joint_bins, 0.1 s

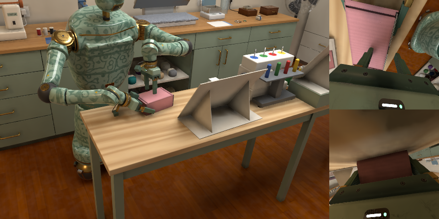R joints 75 37 -65 97 -91 57 -65, 570 -16 780, 4 86 -51, -100 4 0, 110. L joints 103 20 -77 104 126 -127 36, 523 45 835, 9 0 -100, -100 3 -9, 60. Torso joints 137. Base. Camera 1584 -719 1515, -66 54 -52, 61 79 5

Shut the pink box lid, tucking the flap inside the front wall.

128 128 128 128 128 128 128 255 128 128 128 128 128 128 128 139 128 128 128 128
